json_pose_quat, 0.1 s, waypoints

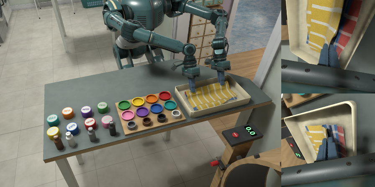R 628 -26 48, 47 -9 -88, -87 14 -47, 2. L 654 146 46, 46 -8 -89, -87 15 -46, 3. Base. Camera 1301 -645 822, -67 32 -67, 45 89 -2
{"right": {"position": [0.628, -0.026, 0.048], "rotation": [0.154, -0.629, 0.738, -0.190], "gripper": 0.002}, "left": {"position": [0.654, 0.146, 0.046], "rotation": [0.154, -0.625, 0.743, -0.182], "gripper": 0.003}, "base": [0.000, 0.000, 0.000]}

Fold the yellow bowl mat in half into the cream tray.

{"right": {"position": [0.626, -0.026, 0.046], "rotation": [0.155, -0.628, 0.738, -0.190], "gripper": 0.001}, "left": {"position": [0.653, 0.146, 0.044], "rotation": [0.154, -0.625, 0.744, -0.181], "gripper": 0.001}}
